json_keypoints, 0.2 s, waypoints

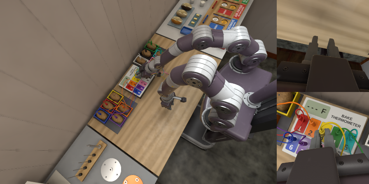R 603 123 103, 59 34 -73, 51 -86 2, 12. L 297 209 118, -21 -3 -98, 9 -100 1, 25. Base. Camera 229 487 1017, 30 -26 -92, -83 -54 -12
{"right": {"points": [532.3, 83.1, 190.5, 595.1, 137.0, 102.3, 611.4, 110.0, 103.0]}, "left": {"points": [321.6, 211.9, 235.4, 299.0, 186.4, 118.1, 294.9, 231.2, 117.8]}, "base": [0.0, 0.0, 0.000]}

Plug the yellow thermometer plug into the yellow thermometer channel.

{"right": {"points": [532.5, 81.7, 170.0, 602.1, 133.0, 86.2, 612.5, 115.9, 86.8]}, "left": {"points": [321.6, 212.2, 235.2, 299.0, 186.7, 118.0, 294.9, 231.5, 117.7]}}
